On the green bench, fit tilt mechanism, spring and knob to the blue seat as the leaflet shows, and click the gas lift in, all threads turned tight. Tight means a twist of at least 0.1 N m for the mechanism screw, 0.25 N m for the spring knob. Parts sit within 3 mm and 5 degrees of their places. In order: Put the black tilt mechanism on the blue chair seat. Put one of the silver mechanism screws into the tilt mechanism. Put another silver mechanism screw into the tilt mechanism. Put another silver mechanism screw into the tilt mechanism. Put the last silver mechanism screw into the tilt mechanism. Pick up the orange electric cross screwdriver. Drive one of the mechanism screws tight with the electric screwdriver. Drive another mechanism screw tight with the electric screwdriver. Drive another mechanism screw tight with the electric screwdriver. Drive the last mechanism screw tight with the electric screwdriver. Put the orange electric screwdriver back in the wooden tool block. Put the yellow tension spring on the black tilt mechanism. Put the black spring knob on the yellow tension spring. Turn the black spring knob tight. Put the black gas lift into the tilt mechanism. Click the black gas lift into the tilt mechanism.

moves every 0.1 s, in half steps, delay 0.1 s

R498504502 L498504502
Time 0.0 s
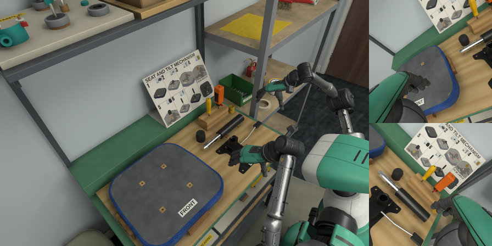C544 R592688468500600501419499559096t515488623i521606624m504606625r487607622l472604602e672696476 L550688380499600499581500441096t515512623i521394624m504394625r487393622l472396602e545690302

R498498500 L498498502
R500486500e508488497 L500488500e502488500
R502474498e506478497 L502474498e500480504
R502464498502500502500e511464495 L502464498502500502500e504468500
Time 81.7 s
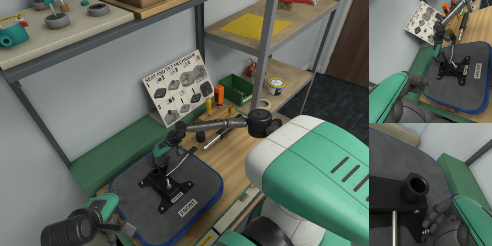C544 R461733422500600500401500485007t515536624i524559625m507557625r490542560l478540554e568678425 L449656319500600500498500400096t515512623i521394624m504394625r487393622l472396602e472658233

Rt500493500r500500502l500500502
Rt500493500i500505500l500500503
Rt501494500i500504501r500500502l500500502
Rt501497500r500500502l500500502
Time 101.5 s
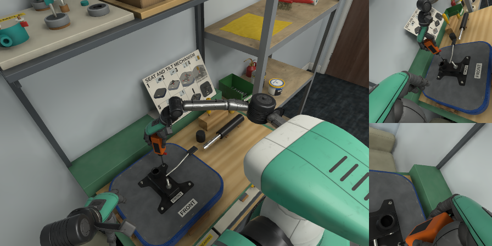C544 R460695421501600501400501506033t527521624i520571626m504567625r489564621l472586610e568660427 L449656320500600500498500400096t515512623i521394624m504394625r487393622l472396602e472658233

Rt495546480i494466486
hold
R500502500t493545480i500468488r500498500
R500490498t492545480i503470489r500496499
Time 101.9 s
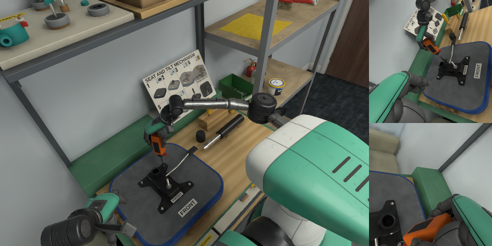C544 R460693420501600501400501503032t529522624i517571625m503566624r488562621l472586610e567659426 L449656319500600500498500400096t515512623i521394624m504394625r487393622l472396602e472657233

R498470496500502500500
R487462488500510500500t490545480i504469489
R469468476500520500500
R454480464500528500500t490546479
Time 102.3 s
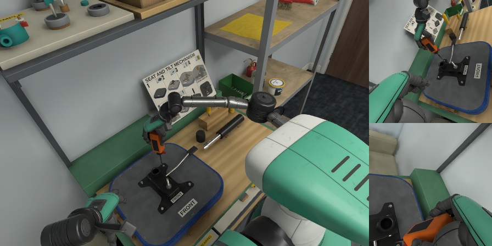C544 R459688419501600500400501506033t527521624i521571626m504567625r488563621l472586610e566657425 L449656320500600500498500400096t515512623i521394624m504394625r487393622l472396602e472657233

R446490459500534498500
R445492457502536500500
R445492457502536500500t496548479e443474441
R445492457502534500500e440474430
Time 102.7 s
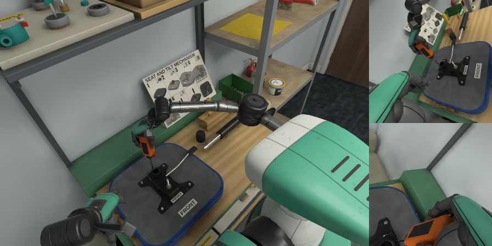C544 R448686411502600499404502528035t519518624i523569626m504568625r488567622l472586610e554653417 L449656320500600500498500400096t515512623i521394624m504394625r487393622l472396602e472657233

R444494459502534500500e435480418
R450500462502532500500
R460512467502526502500
R475524477502518502500
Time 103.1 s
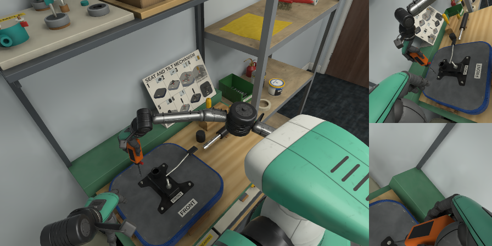C544 R437685403502600499414502551035t517518624i523568626m504568625r488568622l472586610e542649401 L449656320500600500498500400096t515512623i521394624m504394625r487393622l472396602e472657233

R489530491
R500526500500502500500t498549479i497472489r501490497
hold
hold
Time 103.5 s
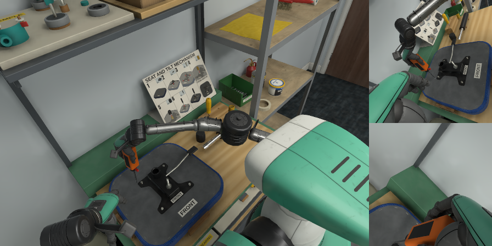C544 R433690400501600499418501558035t517518624i523568626m504568625r488568622l472586610e538652395 L449656319500600500498500400096t515512623i521394624m504394625r487393622l472396602e472658233

hold
hold
R500500500
R502500500502500498500
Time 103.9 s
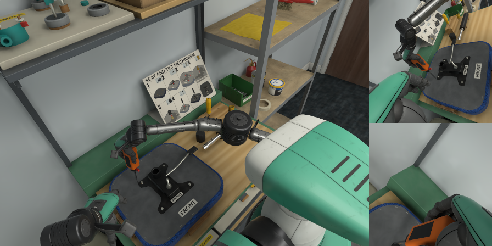C544 R433690400501600499418501558035t515518624i523567626m504568625r489568622l472586610e538652395 L449656319500600500498500400096t515512623i521394624m504394625r487393622l472396602e472658233

R507504493511500495500
R512506487517500492500t502549479i497473489r500489496
R510508487515500494500
R507508493507500495500
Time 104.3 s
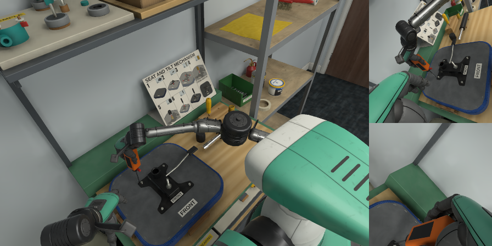C544 R434691399504600506418500558035t515518624i523567626m504568625r489568622l472586610e537652394 L449656320500600500498500400096t515512623i521394624m504394625r487393622l472396602e472658233

Rr500491497
R502504500
hold
hold
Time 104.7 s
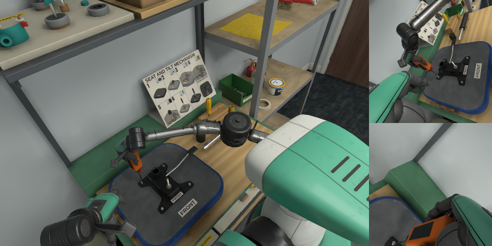C544 R435693398507599509418500558035t515518624i522568626m504568625r488568621l472586610e537652393 L449656320500600500498500400096t515512623i521394624m504394625r487393622l472396602e472658233

hold
R500504498
R500510500
R502514500
R502514500
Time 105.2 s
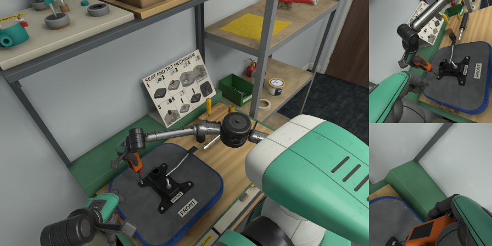C544 R435694398506599509418500558035t515518624i522568626m504568625r488568621l472586610e537652393 L449656320500600500498500400096t515512623i521394624m504394625r487393622l472396602e472658233

R502518500
Rt503549479
hold
hold
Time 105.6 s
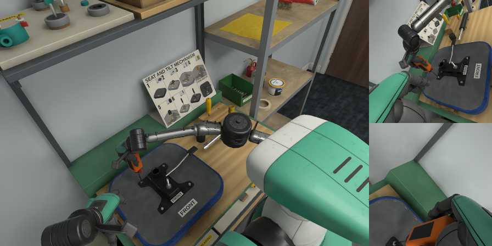C544 R435694398506599509418500558035t515517624i522567625m504568625r488568621l472586610e537653393 L449656319500600500498500400096t515512623i521394624m504394625r487393622l472396602e472657233

R500518502
hold
R502518500500502500500
hold
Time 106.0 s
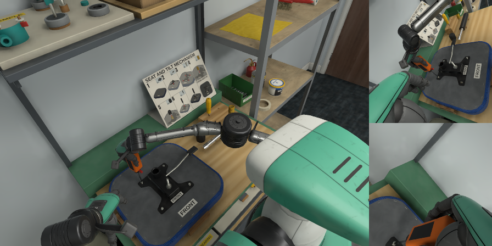C544 R435694398506599509418500558035t515517624i522567625m504568625r488568621l472586610e537653393 L449656319500600500498500400096t515512623i521394624m504394625r487393622l472396602e472658233

hold
R500518502500500498500t504549479m501486495
hold
hold
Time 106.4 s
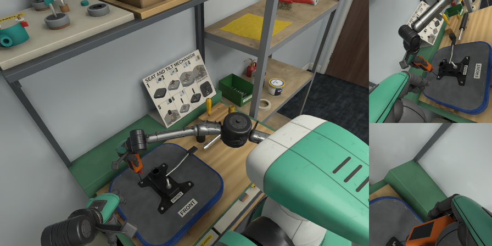C544 R435694398506599509419499558035t515517624i522567625m504568625r488568621l472586610e537653393 L449656319500600500498500400096t515512623i521394624m504394625r487393622l472396602e472658233

hold
R500518502
hold
hold
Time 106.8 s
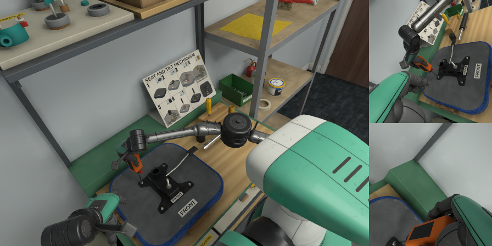C544 R435694398506599509419499558035t515517624i522567625m504568625r488568621l472586610e537653393 L449656319500600500498500400096t515512623i521394624m504394625r487393622l472396602e472658233

hold
R500518502
hold
R500518500500502498500
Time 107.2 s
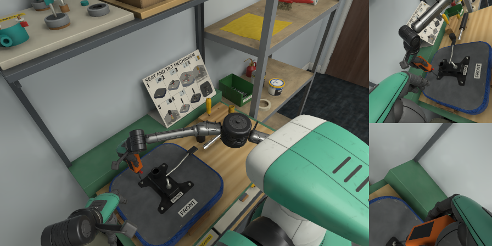C544 R435695398506599509419499558035t515517624i522567625m504568625r488568621l472586610e537653393 L449656319500600500498500400096t515512623i521394624m504394625r487393622l472396602e472658233

hold
hold
R502518502
hold
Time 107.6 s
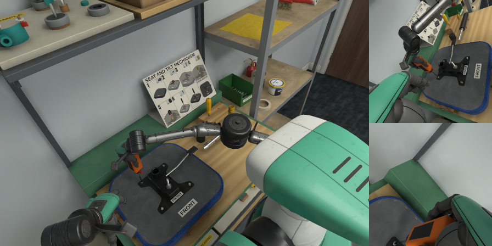C544 R435695398506599509419500559035t515517624i522567625m504568625r488568621l472586610e537653392 L449656319500600500498500400096t515512623i521394624m504394625r487393622l472396602e472658233

R502518504t505549479r501491497
hold
R500518502
hold
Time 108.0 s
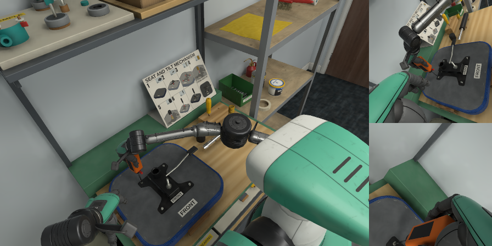C544 R435695398506599509419500559035t517517624i522568625m505568625r489568621l472586610e537653393 L449656319500600500498500400096t515512623i521394624m504394625r487393622l472396602e472658233

R500520502
hold
hold
hold
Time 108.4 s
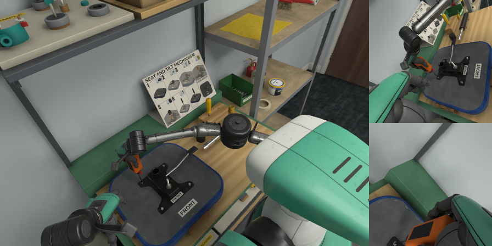C544 R435695398506599509419500559035t516517624i522567625m505568625r489568621l472586610e537653393 L449656319500600500498500400096t515512623i521394624m504394625r487393622l472396602e472658233

hold
Rr500492498
R503518504
R500502502500500500500t512551479i497477491m500486495r500490497
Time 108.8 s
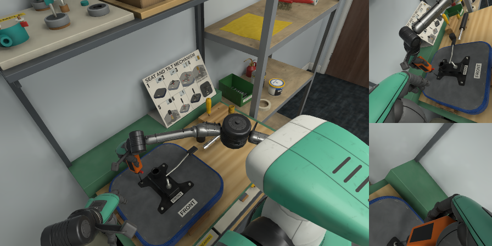C544 R435695397506599509418499558035t510516624i522565625m505568625r489571621l472586610e537653393 L449656319500600500498500400096t515512623i521394624m504394625r487393622l472396602e472658233

Rt517551479i497479491r500489497
hold
Rt521552479i499481493r500489497
hold
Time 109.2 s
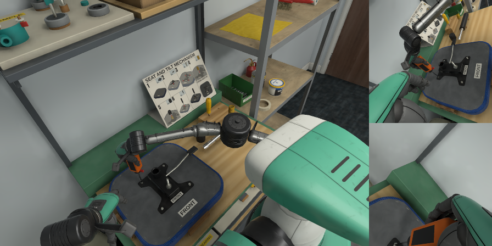C544 R434695397505599509417499556035t505516623i520564624m505568625r489573621l472586610e537653394 L449656319500600500498500400096t515512623i521394624m504394625r487393622l472396602e472658233

R502500504500502498500t522552478
R504500502500490498500
R506500503500480500500t523553477m499486495r499490497
R506500503498476500500
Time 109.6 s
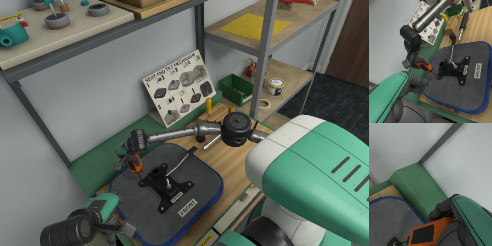C544 R435695397505599510413499550036t508516624i520565625m505568625r489572621l472586610e538654395 L449656319500600500498500400096t515512623i521394624m504394625r487393622l472396602e472658233

R506502501498474498500
R506502501500474498500t518552477i500477491r500491498
R504500500500474500500
R504498498500476500500t513549478i501474490
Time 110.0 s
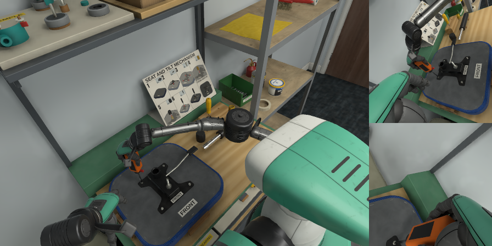C544 R435695398504599510405500530035t517518624i519568626m504569625r488569620l472586610e541655401 L449656320500600500498500400096t515512623i521394624m504394625r487393622l472396602e472658233

R504494498500476500500t510549478r500492498
R502494496500478500500
R501492494502478502500t504547479i499470488m501486494r500493498
R503490494500480502500
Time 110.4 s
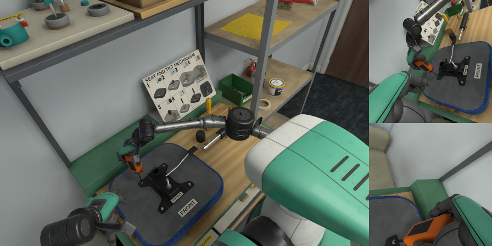C544 R436695398502599510401501511034t525520624i520570626m504567625r488565620l472586610e543656404 L449656320500600500498500400096t515512623i521394624m504394625r487393622l472396602e472658233

R502490496500484502500t499546480i501470489r501494498
Ri505473491m502486495
R502488498t497546480i505472490
Rt495546480r500496499
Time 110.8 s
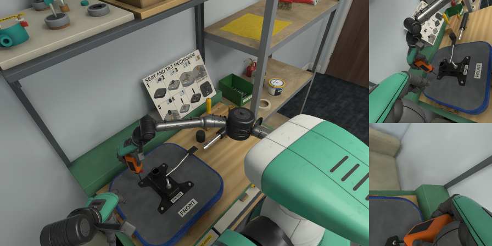C544 R436695398500599510400500501033t527521624i516570625m504567625r488563619l472586610e544658405 L449656320500600500498500400096t515512623i521394624m504394625r487393622l472396602e472658233

hold
R502502498500500498500t493545480i504470489
R502504500t492545480
R502488498t491545480e502482498
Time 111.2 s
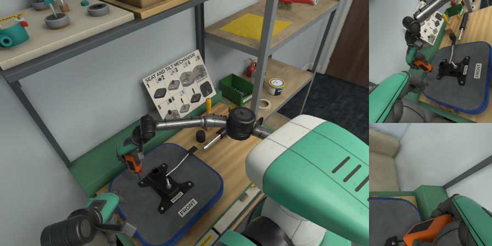C544 R436693397500599511400500501033t526521624i517570626m504567625r488563620l472586610e543657405 L449656319500600500498500400096t515512623i521394624m504394625r487393622l472396602e472657233

R504468497500504500500
R517460478500512500500t491546480i502470488r501494498
R533466458500522500500
R543478445502530500500t492546480
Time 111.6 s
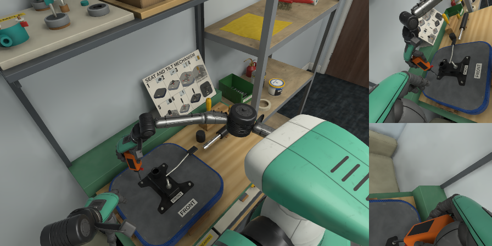C544 R438687394501599510400500507034t522519624i519570626m505568625r488565620l472586610e544653405 L449656320500600500498500400096t515512623i521394624m504394625r487393622l472396602e472658233

R548488439502536500500
R548494435502536500500t495548479i500472489m500486494r500493498e508468499
R548494435500536500500e499470490
R548494435500536498500e496470483
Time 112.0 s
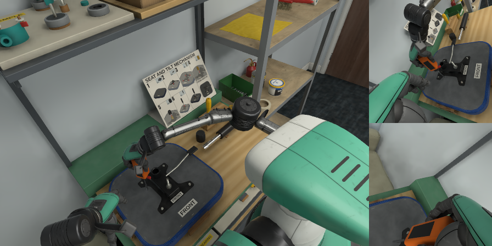C544 R448685382503599511405499531035t516518624i520568625m505568625r488568621l472586610e547648407 L449656320500600500498500400096t515512623i521394624m504394625r487393622l472396602e472658233

R548492435500534498500i500474490r501491497e491472477
R541508444500530498500e488486478
R531520457500524498500e488494480
R519532474500514498500e491502489
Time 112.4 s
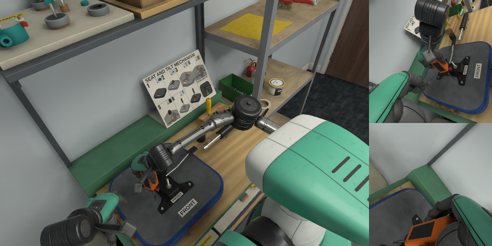C544 R457685369505599509415500553035t514518624i523568625m505569626r489569621l472586610e546643404 L449656319500600500498500400096t515512623i521394624m504394625r487393622l472396602e472657233

R509534491e495506495
R502522500
hold
Rt502548479r500490497
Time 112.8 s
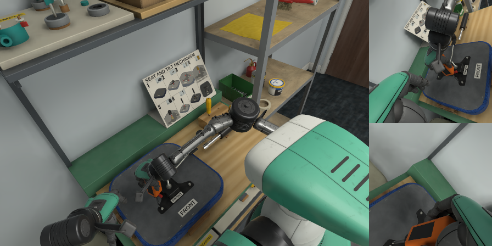C544 R459691367506599509417500556035t513518624i523567625m505569626r489570621l472586610e544645403 L449656320500600500498500400096t515512623i521394624m504394625r487393622l472396602e472658233

hold
R500500498
R505502493504500498500t503549479
R512504487508500497500
R512508487508500497500
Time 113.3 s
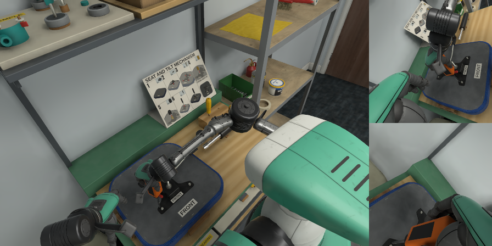C544 R460691367507599511417500556035t514518624i523567625m505569626r489570621l472586610e544645403 L449656320500600500498500400096t515512623i521394624m504394625r487393622l472396602e472658233

R507510491t504549479
hold
hold
hold
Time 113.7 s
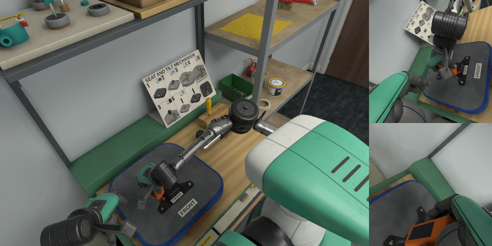C544 R461692365508599514417499556035t514518624i523567625m505569625r489569621l472586610e543645401 L449656319500600500498500400096t515512623i521394624m504394625r487393622l472396602e472658233

hold
hold
R500506500t504549479i497474490
R500512500
R502514500
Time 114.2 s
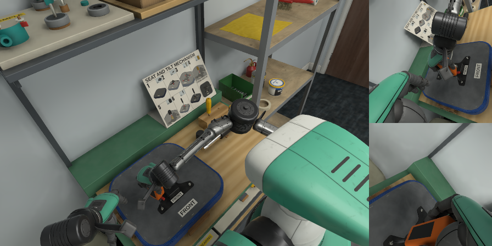C544 R461693365508599513417499556035t515518624i521568625m505569625r489569621l472586610e543645401 L449656319500600500498500400096t515512623i521394624m504394625r487393622l472396602e472658233

R502514500
R502516500
hold
R500516502500502498500
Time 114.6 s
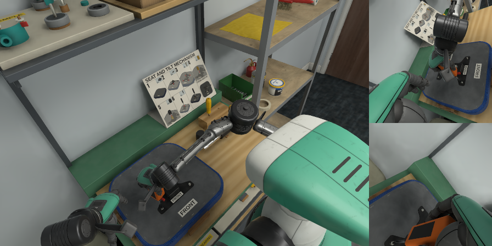C544 R461694365507599513417499556035t515518624i520568625m505568625r489568621l472586610e543646402 L449656319500600500498500400096t515512623i521394624m504394625r487393622l472396602e472658233

hold
R502518502
Rt504549480m500485494r500492498
hold
